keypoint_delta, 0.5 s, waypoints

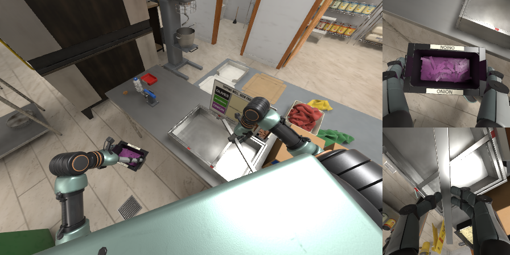R 234 577 305, 0 100 0, 95 0 31, 14, tips 0 -16 144, 12 15 145, -12 15 145. L -311 579 232, 20 86 48, 93 -1 -37, 126, tips 0 83 141, 12 -81 142, -12 -83 141. Base. Camera 1689, 0 83 55, 100 0 0

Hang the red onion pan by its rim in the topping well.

R502500500513499504486500495t500520490i500483493m500485494 L502499500499500499499499499t500475509i500520507m500521508 B504509519
